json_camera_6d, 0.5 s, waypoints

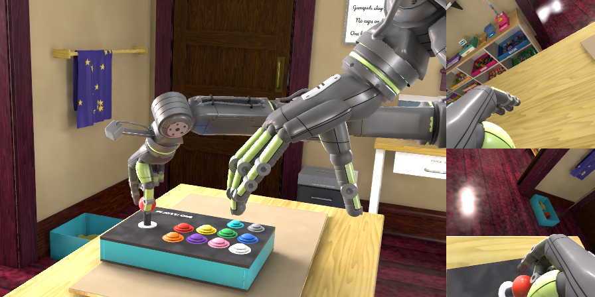R -164 109 1026, -5 97 22, -50 -21 84, 24, tips 15 20 125, 15 73 125, 6 44 72, -10 41 62, -22 39 58. L 76 55 526, -5 97 23, 100 6 -6, 96, tips 15 12 123, 21 -106 124, 4 -106 125, -13 -107 122, -28 -104 102. Base. Camera 461, 5 -97 -23
{"right": {"position": [-0.164, 0.109, 1.026], "rotation": [-0.865, 0.069, -0.497, -0.499, -0.212, 0.840], "gripper": 0.024, "thumb": [0.015, 0.020, 0.125], "index": [0.015, 0.073, 0.125], "middle": [0.006, 0.044, 0.072], "ring": [-0.010, 0.041, 0.062], "little": [-0.022, 0.039, 0.058]}, "left": {"position": [0.076, 0.055, 0.526], "rotation": [0.077, -0.223, 0.972, 0.996, 0.062, -0.064], "gripper": 0.096, "thumb": [0.015, 0.012, 0.123], "index": [0.021, -0.106, 0.124], "middle": [0.004, -0.106, 0.125], "ring": [-0.013, -0.107, 0.122], "little": [-0.028, -0.104, 0.102]}, "base": [0.000, 0.000, 0.000]}

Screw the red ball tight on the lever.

{"right": {"position": [-0.134, 0.107, 1.035], "rotation": [-0.803, 0.095, -0.588, -0.594, -0.203, 0.778], "gripper": 0.024, "thumb": [0.015, 0.020, 0.125], "index": [0.015, 0.073, 0.125], "middle": [0.006, 0.044, 0.074], "ring": [-0.010, 0.041, 0.064], "little": [-0.021, 0.039, 0.059]}, "left": {"position": [0.076, 0.055, 0.527], "rotation": [0.077, -0.223, 0.972, 0.996, 0.062, -0.064], "gripper": 0.096, "thumb": [0.015, 0.012, 0.123], "index": [0.021, -0.106, 0.124], "middle": [0.004, -0.106, 0.125], "ring": [-0.013, -0.107, 0.122], "little": [-0.028, -0.104, 0.102]}, "base": [0.000, 0.000, 0.000]}
